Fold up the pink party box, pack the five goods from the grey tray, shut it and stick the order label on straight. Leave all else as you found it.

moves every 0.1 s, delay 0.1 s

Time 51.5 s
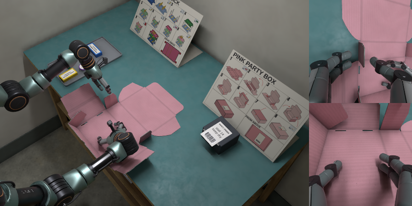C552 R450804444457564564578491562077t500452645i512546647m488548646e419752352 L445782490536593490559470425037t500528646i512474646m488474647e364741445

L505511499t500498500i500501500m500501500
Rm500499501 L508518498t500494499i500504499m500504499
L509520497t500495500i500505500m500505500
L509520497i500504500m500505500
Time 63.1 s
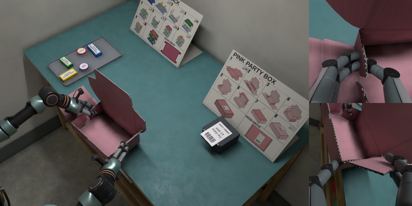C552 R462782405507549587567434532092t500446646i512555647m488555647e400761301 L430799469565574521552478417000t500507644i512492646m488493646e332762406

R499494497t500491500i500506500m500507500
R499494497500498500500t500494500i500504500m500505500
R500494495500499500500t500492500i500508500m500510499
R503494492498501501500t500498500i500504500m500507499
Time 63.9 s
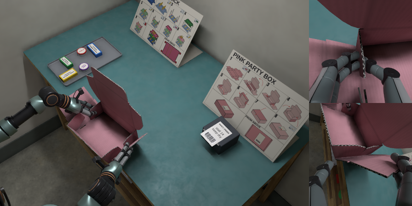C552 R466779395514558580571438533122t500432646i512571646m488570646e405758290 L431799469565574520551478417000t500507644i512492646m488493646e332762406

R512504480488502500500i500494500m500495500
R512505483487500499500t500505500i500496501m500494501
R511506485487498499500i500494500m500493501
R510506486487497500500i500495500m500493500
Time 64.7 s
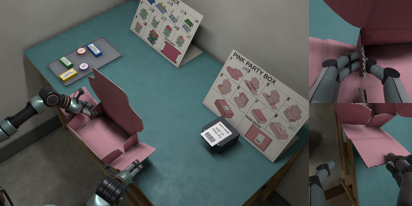C552 R475784381514581557570451552106t500437646i512561647m488561646e417755289 L431799469565574520551478417000t500507644i512492646m488493646e332762406

R508505490490498500500t500503499i500496500
R506503493493498500500t500503499
R502501496496499500500t500504500
Rt500500501m500498500 Lt500474484
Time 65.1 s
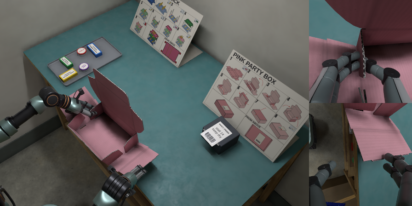C552 R479787377512588547568459560098t500441645i512556646m488556646e421755292 L431799468565574520551478417000t500507644i512492646m488493646e332762406

Rt500504501i500495501m500495501
Rt500510501i500491501m500491501
R498500499500501500500t500502499i500499500m500501500
R496505490500503500500i500503500 L500503499499503503500
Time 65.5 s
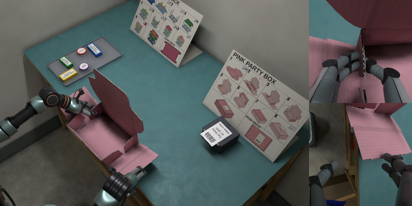C552 R479787376512588545568460561085t500448646i512551647m488550647e421755292 L431799469565574520551478417000t500507644i512493646m488493646e332762406

R494509482500505499500t500496499 L501503499499506504500
R495506485t500498500 L501503499498505503500
L500504499
R499499500 L500504499499501501500
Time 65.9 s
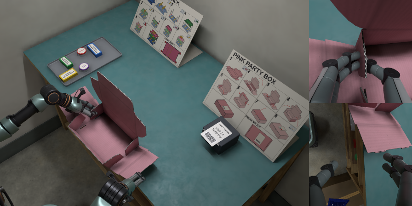C552 R477789371515588545571459558093t500444645i512555647m488554646e419753285 L431799468563576516548479415000t500507644i512493646m488493646e334762408

R499500501
hold
R500501500500500501500 L499504500499500501500
R501509498502498506500 L500503500497500502500t500475485i500516493m500520490
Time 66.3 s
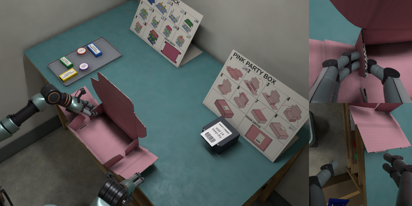C552 R477790371515588545571459558094t500444645i512555647m488554646e419753285 L431799468563576516547479414000t500507644i512493646m488493646e334762408

R503518497504496510500 L500503501496500503500t500476486i500515494
R505523496505495513500 L500503501497500503500t500477486i500514494m500519490
R504521499505495512500t500503500i500498499m500498500 L500503500m500519491
R495512508504491505500t500506500i500498500m500496500 Lt500478487i500513495m500518491
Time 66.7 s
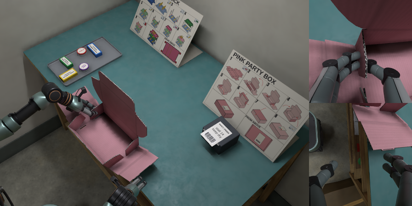C552 R479797370499587550573467560093t500444645i512555647m488554646e424751285 L432799468560578515548479415000t500508644i512493646m488493646e336762409

R485503519503487498500t500509500i500496500m500494500
R480496522505492492500t500505500i500498500m500497500
R481492520508500487500t500496500i500502500m500503500
R482490516512507484500t500491500i500505500m500507500
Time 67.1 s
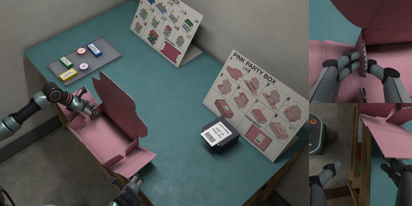C552 R473799377497583555564459565082t500451645i512551647m488550646e417755289 L432798468560578515548478415000t500508644i512493646m488493646e336762409

R485488515515510484500i500505500
R484484520516503491500
R483480525515495498500t500498500i500502500m500502500
R483481528512494506500t500496500i500504500m500504500
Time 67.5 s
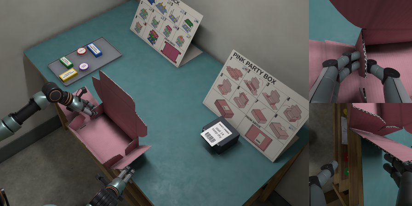C552 R467792385514569571559437550096t500443646i512556647m488556646e405757287 L432798468561578515548478415000t500508644i512492646m488493646e336762409

R483485528509497511500t500497500i500503500m500502500
R483487529507500514500t500495500i500506499m500504500
R484488528506503515500t500499500i500503499m500501500
R488491521506504510500
